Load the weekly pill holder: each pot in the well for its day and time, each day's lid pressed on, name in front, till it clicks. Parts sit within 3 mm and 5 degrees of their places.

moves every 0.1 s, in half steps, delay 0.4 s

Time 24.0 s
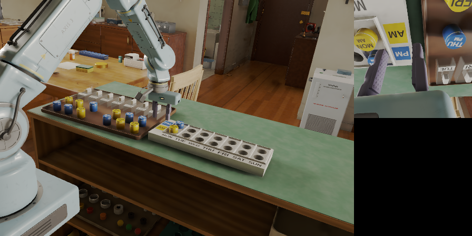C523 R486602484500600500405500532037e453495435

R437506537500480500500
R457502524501488502500
R481500511501494502500
hold
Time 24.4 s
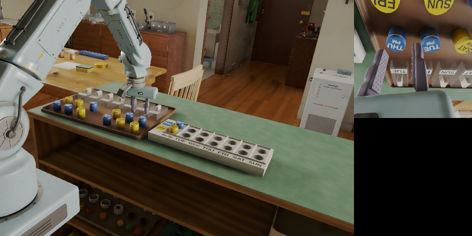C523 R466604495500600500401500513037e444496441

hold
hold
hold
R503518500
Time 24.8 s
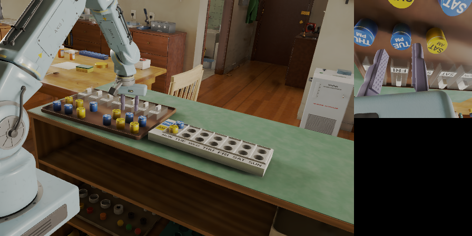C523 R459605500500600500400500505037e439497444

R503534500
R503532500
R504520499500500500489
R504512499
R503506500
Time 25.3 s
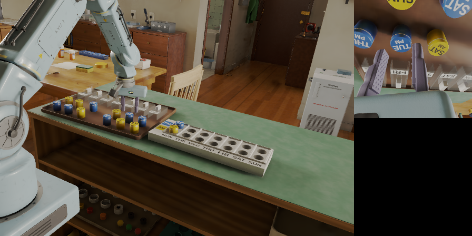C523 R459607500500600500400500505037e440498445

hold
hold
R502500499500500500496
hold
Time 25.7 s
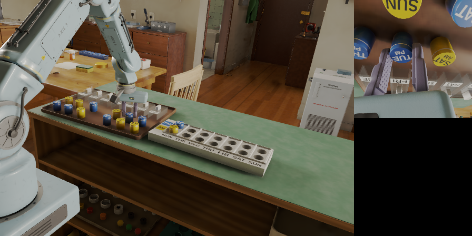C523 R460611500500600500400500505030e441501447

hold
hold
R500486500500504500500
R503468500500508500500
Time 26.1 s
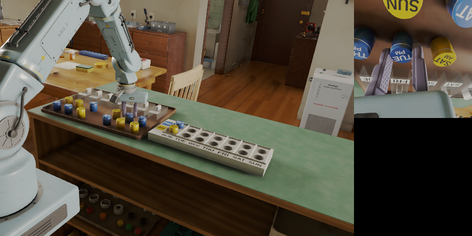C523 R460611499500600500400500505029e441501447

R514446495500512500500
R532436488500514500500
R558450478500516500500
R581474471500516500500
R593492466500516500500
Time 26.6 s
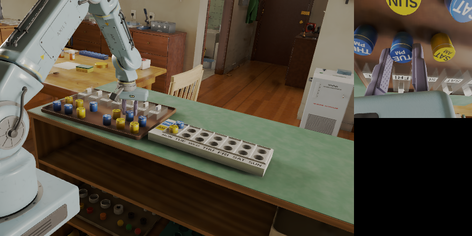C523 R460608499500600500400500508029e441499446

R594498465500516500500
R594500465500516500500
R593502466500516500500
R594500465500516500500
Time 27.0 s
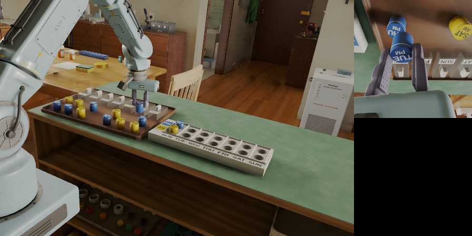C523 R472598495500600500402500519029e444494439

R594500465499516498500
R590500466499516498500
R583500470500516500500
R561506479500512500500
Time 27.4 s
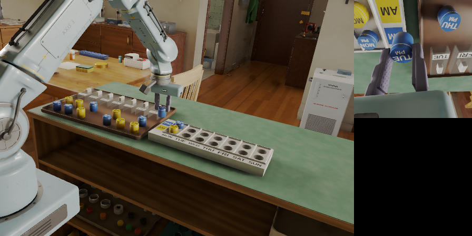C523 R493598488500600500405500531029e454497436

R536510487500508500500
R516508494
hold
hold
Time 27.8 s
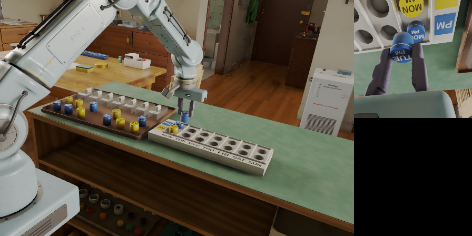C523 R513598481500600500409500543029e464502434

hold
R497518500
R497536500
R500536500
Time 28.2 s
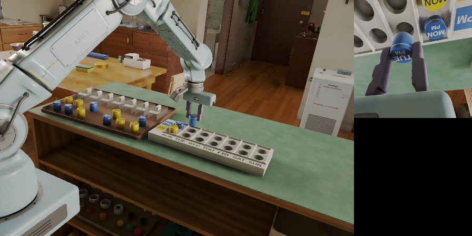C523 R518599480500600500411500546029e467504433

R500528500
R500524500
R500522500
R500512500
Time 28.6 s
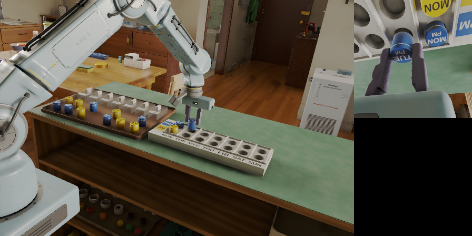C523 R517604480500600500411500546029e468505434

hold
hold
R500500500500500500510
R500500500500500500508
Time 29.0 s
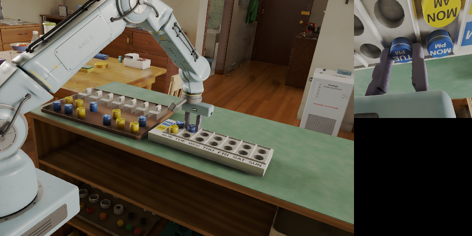C523 R517609480500600500411500546029e470508436

hold
hold
hold
hold
R498484501
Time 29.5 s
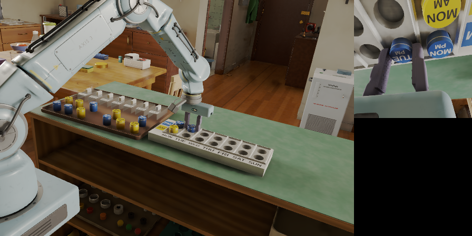C523 R517609480500600500411500546035e470508436

R491466505
R461458516502498499500
R430466529500496500500
R408476538500494500500
R404488539500494500500
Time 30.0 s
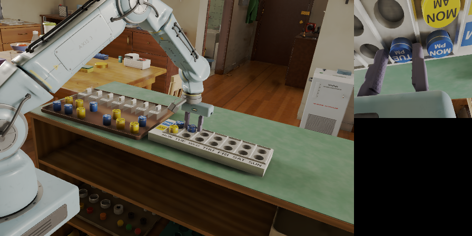C523 R517608480500600500411500546037e469508436

R401494542500494500500
R399496543500492500500
R399498543500492500500
R400500540498494501500
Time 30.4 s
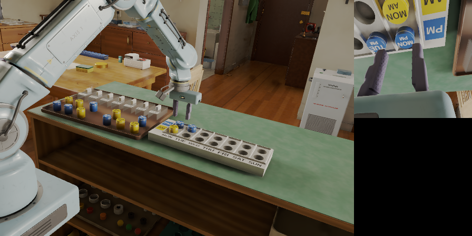C523 R504600485500600500410500543037e460501436

R401502542498494501500
R401500542500494500500
R401500542501494502500
R399500543501494502500
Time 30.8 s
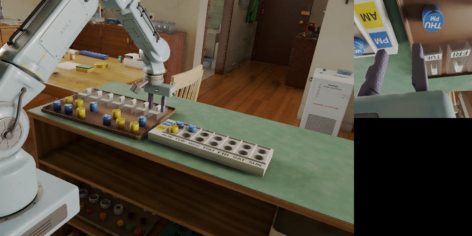C523 R481599494501600500408500538037e448497440

R402500540500494500500
R400500540500494500500
R402500540500494500500
R401502542500494500500
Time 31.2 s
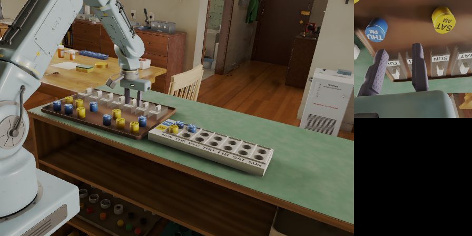C523 R459599503500600500406500534037e436496445

R399504543500494500500
R401506542500492500500
R404510539500492500500
R410516537500494500500
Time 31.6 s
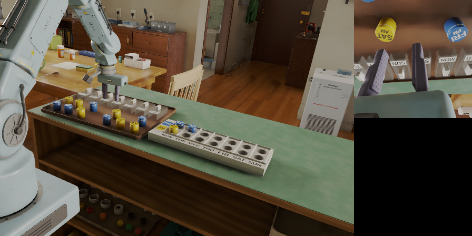C523 R437599511500600500405500530037e424497449

R436520527501496502500
R464522516
R487514506
R494506502
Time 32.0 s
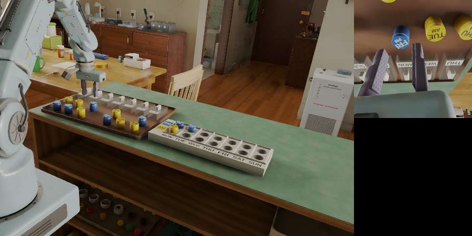C523 R415601520500600500403500525037e413502454

R500500500500498500500
R500500500
R500502500
R500516500
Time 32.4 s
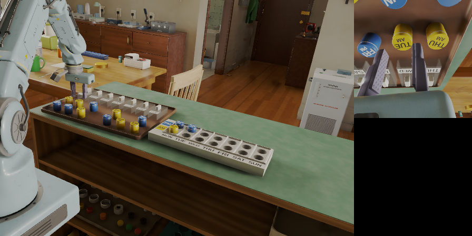C523 R405605524500600500403500523037e408506457

R503530500500498500500
R503530500
R504520499500500500489
R504510499
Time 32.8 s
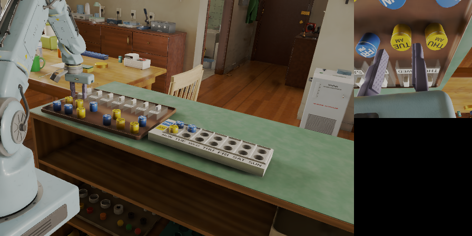C523 R405605524500600500402500522037e408506458

R504506499
hold
hold
R501502502500500500496
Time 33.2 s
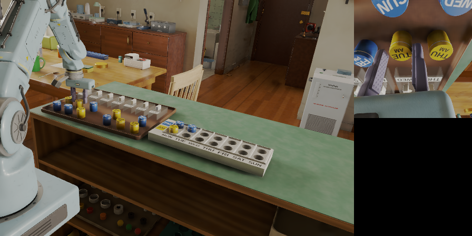C523 R406610524500600500402500521036e408509460

hold
hold
hold
R502484499
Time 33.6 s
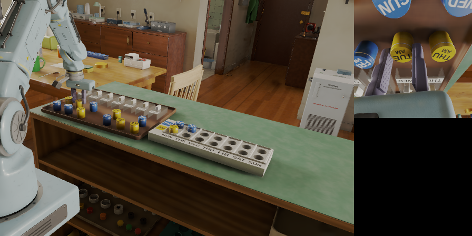C523 R406611524500600500402500521029e408509460

R507464496500502500500
R525442486500506500500
R550434475500506500500
R573454462500506500500
R590478453500506500500
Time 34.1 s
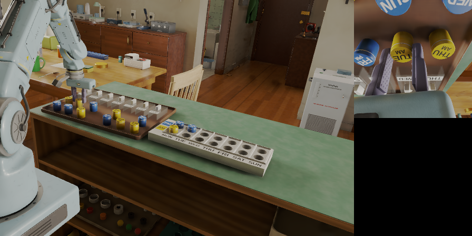C523 R406609524500600500402500522029e409509459

R596494448498506501500
R596498448500506500500e541480474
R598500448499506498500
R597500450499506498500
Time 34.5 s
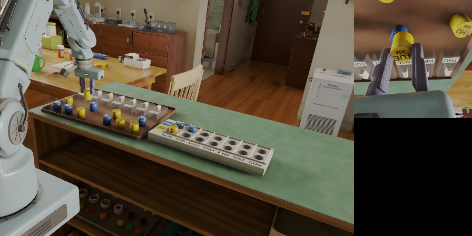C523 R419598517500600501404500526029e414500452

R597500450500506500500
R597498447500506500500
R597500447500506500500
R598502448500506500500
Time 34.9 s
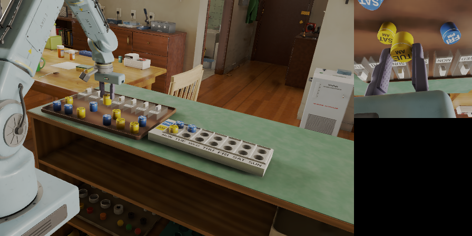C523 R440597506500600500405500531029e424495446

R597500450499506498500
R597498447499508498500
R596500448500508500500
R597500450500506500500
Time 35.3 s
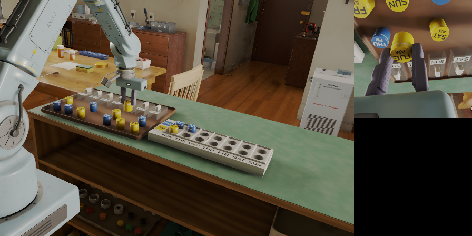C523 R462597495500600500406500535029e435492440

R595500451500506500500
R596500448500506500500
R593500451500506500500
R590502451500506500500
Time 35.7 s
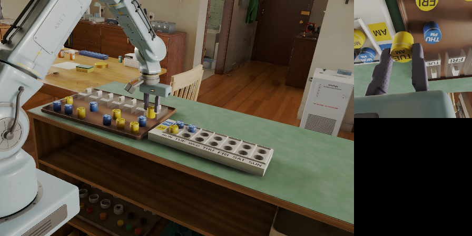C523 R484597484500600500408500540029e446492435

R565506465502504499500
R541510477
R517506493499502498500
hold
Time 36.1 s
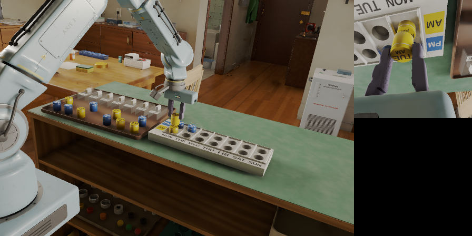C523 R505597474500600500410500544029e458495430

R498500501500500500500
hold
R500504500
R500518500
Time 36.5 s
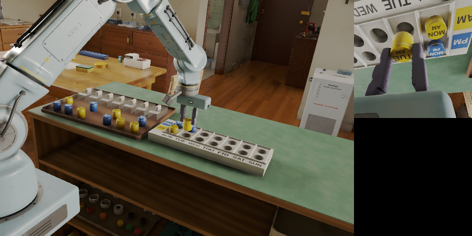C523 R513599469500600500411500546029e464497428

R498534501
R498536501
R499528498
R500524497
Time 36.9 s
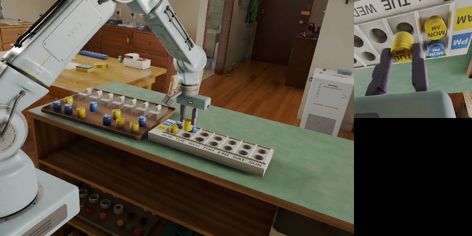C523 R512599470500600500411500546029e464497428

R500522500
hold
R500502500
hold
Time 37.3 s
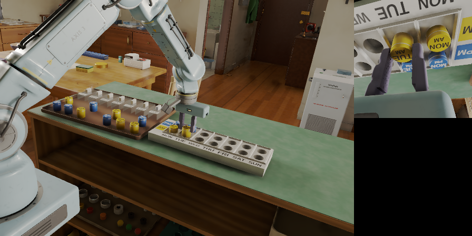C523 R512606469500600500411500546029e466500430

hold
R500502500500500500510
R500502500500500500508
R500500500
hold
